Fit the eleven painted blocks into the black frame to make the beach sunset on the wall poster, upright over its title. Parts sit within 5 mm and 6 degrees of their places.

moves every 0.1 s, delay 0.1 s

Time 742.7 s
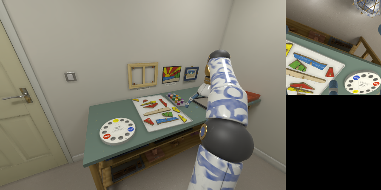C524 R575568357500600500404500471142t500418647i571541647m429541647e546546292 E483524

hold
R500499500
R500495500e500495500
R500491500e500490500
R500486500e500485499
R500482500e500482500
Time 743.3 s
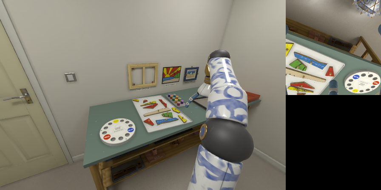C524 R575568357500600500404500471142t500418647i571541647m429541647e546546292 E483524

R500479500e500480501
R500475500e501481503
R500474500e502481503
R500477500e501481502
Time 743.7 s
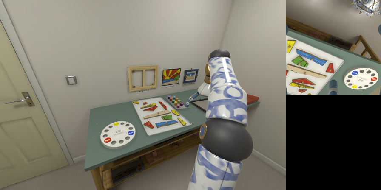C524 R575567356500600500404500471142t500418647i571541647m429541647e547546293 E483524

R500481500e500480500
R500481500e500480500
R500479500e500480500
R500480500e500479500
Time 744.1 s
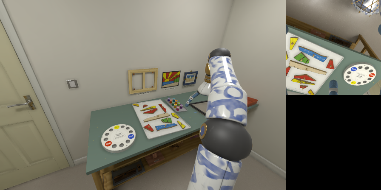C524 R575567356500600500404500471142t500418647i571541647m429541647e547546293 E483524

R500480500e500479500
R500480500e500479500
R500479500e500480500
R500479500e500480500
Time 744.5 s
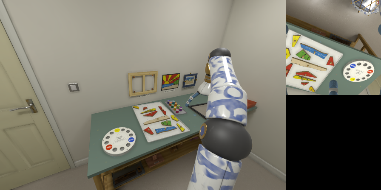C524 R575567357500600500404500471142t500418647i571541647m429541647e547546293 E483524

R500481500e500479499
R500480500e500479500
R500478500e500480501
R500479500e500479500
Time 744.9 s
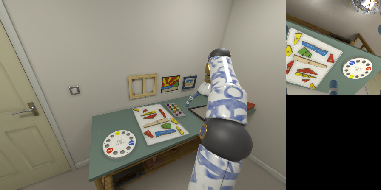C524 R575567356500600500404500471142t500418647i571541647m429541647e547546293 E483524

R500480500e500479499
R500480500e500479499
R500480500e499480500
R500479500e500480501
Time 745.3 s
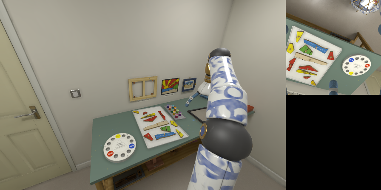C524 R575567357500600500404500471142t500418647i571541647m429541647e547546293 E483524

R500480500e500479499
R500480500e500479499
R500480500e500479500
R500479500e500479500
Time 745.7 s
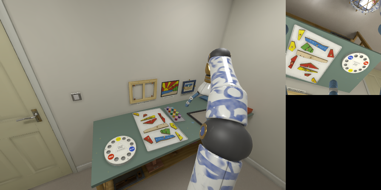C524 R575567357500600500404500471142t500418647i571541647m429541647e547546293 E483524

R500480500e499478499
R500484500e498477496
R500489500e498482496
R500493500e499491498
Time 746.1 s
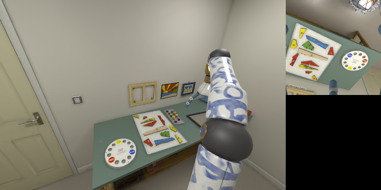C524 R575568357500600500404500471142t500418647i571541647m429541647e547546292 E483524

hold
hold
hold
B501498500
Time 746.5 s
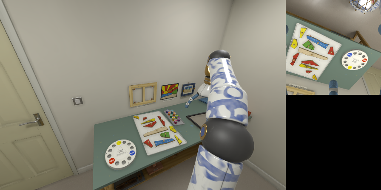C524 R575569357500600500404500471142t500418647i571541647m429541647e546546292 E483524

B504494501
B507488501
B510481502
B513475502
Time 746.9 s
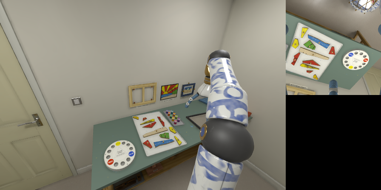C524 R575568357500600500404500471142t500418647i571541647m429541647e546546291 E483524

B517470503
B520466503
B523460504
B525456504
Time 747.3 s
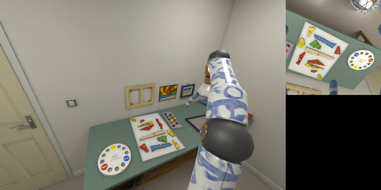C524 R575569357500600500404500471142t500418647i571541647m429541647e545546290 E483524

B527452505
B529448505
B531445505
B533442505
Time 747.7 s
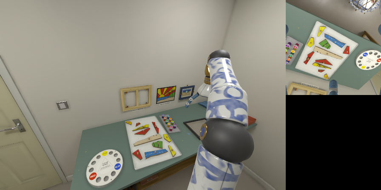C524 R575568357500600500404500471142t500418647i571541647m429541647e544546290 E483524

B534440506
B535438506
B535438506
B536437506
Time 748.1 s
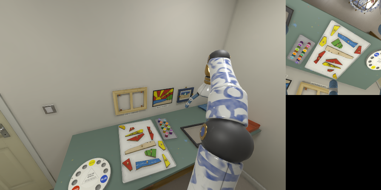C524 R575568357500600500404500471142t500418647i571541647m429541647e544546289 E483524

B535438506
B535438506
B534440506
B533442506
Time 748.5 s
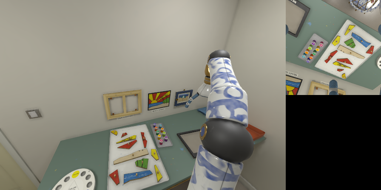C524 R575569357500600500404500471142t500418647i571541647m429541647e544546289 E483524

B532444505
B531446505
B528449505
B526453505
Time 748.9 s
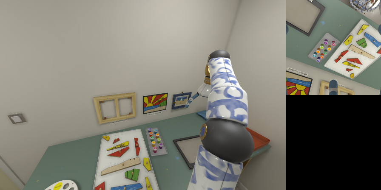C524 R575569357500600500404500471142t500418647i571541647m429541647e544546289 E483524

B524458504
B521463503
B518467503
B515472503
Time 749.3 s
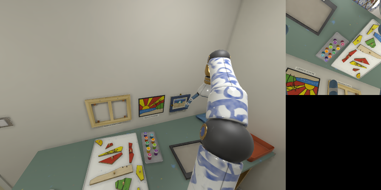C524 R575569357500600500404500471142t500418647i571541647m429541647e545546290 E483524

B513478502
B509484501
B506490501
hold
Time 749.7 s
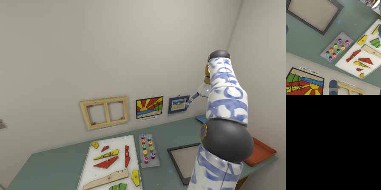C524 R575569357500600500404500471142t500418647i571541647m429541647e546546291 E483524

hold
hold
hold
hold
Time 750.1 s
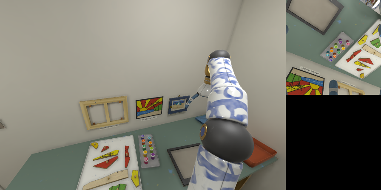C524 R575568357500600500404500471142t500418647i571541647m429541647e546546292 E483524

hold
hold
E497507
E487529
E474559
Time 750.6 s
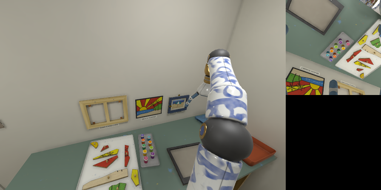C525 R575568357500600500405500470142t500418647i571541647m429541647e546545292 E483525

E462585
E459593
E465578
hold
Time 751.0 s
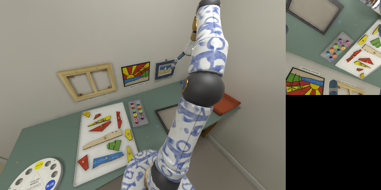C545 R554560370500600500410500456142t500418647i571541647m429541647e535537302 E474544

hold
hold
hold
hold
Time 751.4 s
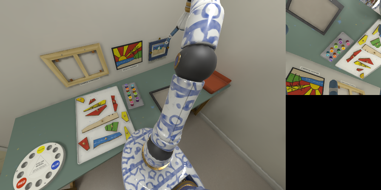C551 R547558374500600500412500452142t500418647i571541647m429541647e532535305 E471551

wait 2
R500502502500501500500t500504500i497498500m503498500
R500506504500503500500t500509500i492495500m508495500
R500515511501506501500t500512500i490494500m510494500
R499523517502510501500t500510500i491495500m509495500
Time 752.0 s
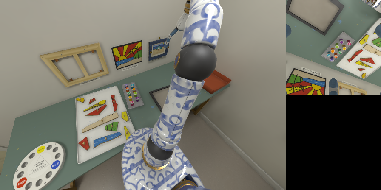C551 R547560376500600500411500455135t500424647i565538647m435538647e532535306 E471551

R497533523502513502500t500508500i491495500m509495500
R495540526502516503500t500506500i491495500m509495500
R493543526502517503500t500505500i491495500m509495500
R490544524502518503500t500506500i491495500m509495500
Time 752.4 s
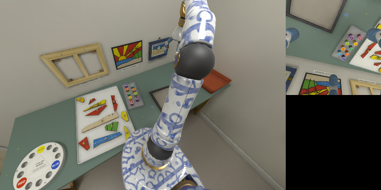C551 R545575386497600503403498474111t500435647i554531647m446531647e532536308 E471551

R487544522502518504500t500507500i491495500m509495500
R485545520502517504500t500507500i490495500m510495500
R482546517502517504500t500508500i490494500m510494500
R479545515502517505500t500508500i490494500m510494500
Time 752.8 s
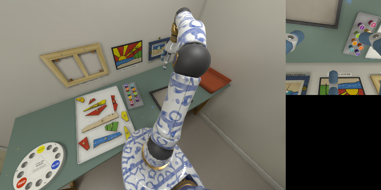C551 R539595396493600506400493500090t500443647i544526647m456526647e532538311 E471551

R478544512501517505500t500508500i490494500m510494500
R476544509501517505500t500508500i489494500m511494500
R473543506501517505500t500509500i489494500m511494500
R471542503500516506500t500512500i490494500m510494500
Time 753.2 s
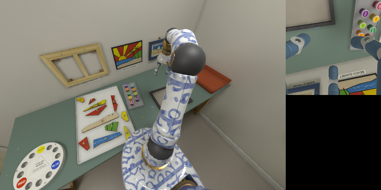C551 R529615401487599510404485526066t500452647i532519647m468519647e531539314 E471551

R470542500499516506500t500512500i495497500m505497500
R469541497499516506500t500513499i497498499m503498499
R467539494499515506500t500504499i495497498m506497498
R466537492498515506500t500512496i483490493m517490493
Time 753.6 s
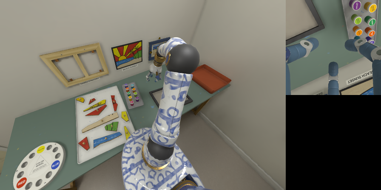C551 R515633400481598512415478548045t500467647i525515647m475515647e529541318 E471551

R466537489498515506500t500504500i500500501m500500501
R465535486498515506500t500507499i495497498m505497498
R465533482497514506500t500499502i509505503m491505503
R465533480496514505500
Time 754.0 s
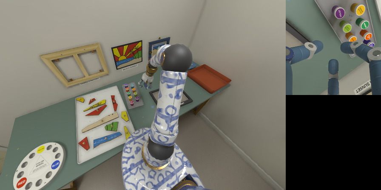C551 R500649395476596513431473567030t500474645i518511645m482511645e525542321 E471551

R466531477496514505500
R467529474496514506500
R468527471496514506500
R468526469496513505500
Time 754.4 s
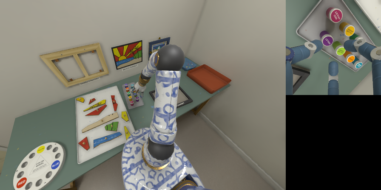C551 R485663385471595513449473582040t500472647i524514646m476514646e521544324 E471551

R470525467495512505500
R471523464494512505500
R473521462494512504500
R475518461495512504500
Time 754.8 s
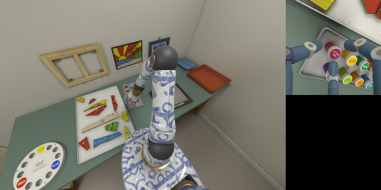C551 R471674370467594512468477592040t500472647i524514646m476514646e517546327 E471551

R480515465495511504500
R486511471496508503500
R491506481497504502500
R495503490498502501500
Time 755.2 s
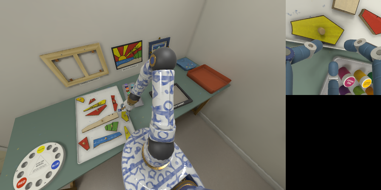C551 R464680355465593511482482597040t500472647i524514646m476514646e517549330 E471551

hold
R500500499
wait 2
R499500500
R499501498
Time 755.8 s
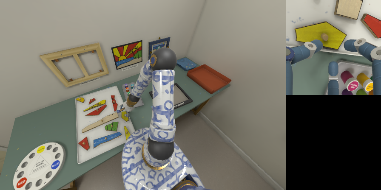C551 R463681354464593511483482597040t500472647i524514646m476514646e517549331 E471551

R497502495
R496503493500499500500
R495504492
R496503493
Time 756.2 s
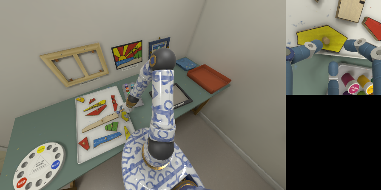C551 R462681352464593510483482597040t500472647i524514646m476514646e517550332 E471551

R497502495
R498501497
hold
hold
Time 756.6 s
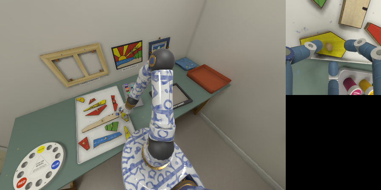C551 R460683350464593510482483597040t500472647i524514646m476514646e517551333 E471551

hold
R500503500t500505500i496498500m504498500
R500507500
R499511500500500501500t500505500i496498500m504498500
R499513500t500505500i496498500m504498500
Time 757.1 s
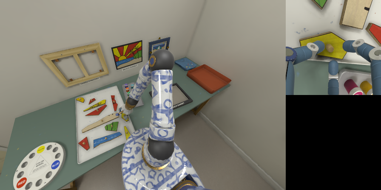C551 R460685350464593510482483597033t500476647i521513646m479512646e517553335 E471551

R500511501t500505500i496498500m504498500
R500508500t500505500i496498500m504498500
R500504500t500505500i496497500m504497500
Rt500505500i496497500m504497500
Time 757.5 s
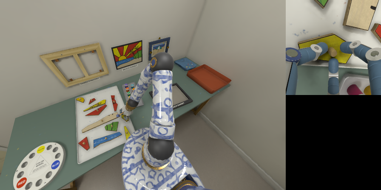C551 R460689350463592510482483597023t500482647i517510646m483510646e519558339 E471551

R500500500t500505500i496497500m504497500
R500501500t500505500i496498500m504498500
Rt500505500i496498500m504498500
Rt500501500i496498500m504498500
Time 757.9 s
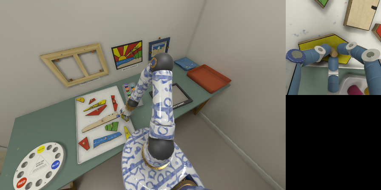C551 R460690350463592510482482597012t500488647i513507647m487508646e519559340 E471551

Rt500501500i499499500m500499500
Rt500504498i495497497m504497497
Rt500508496i491495494m508495495
Rt500510495i488493493m511494493
R500498500i489494494
R500495500t500506497i493496496m507496496
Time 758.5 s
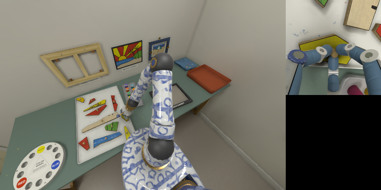C551 R460689350463592510482482597008t500490646i511507646m489507646e519559340 E471551

R500489499
R500483499
R500478500
R500477500
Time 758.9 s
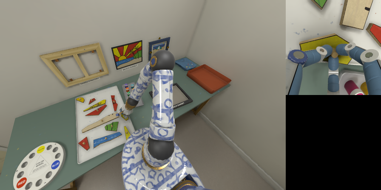C551 R460684350463592510483482597009t500490646i511507646m489507646e518554336 E471551

R500482500
R500489500
R500495500
hold
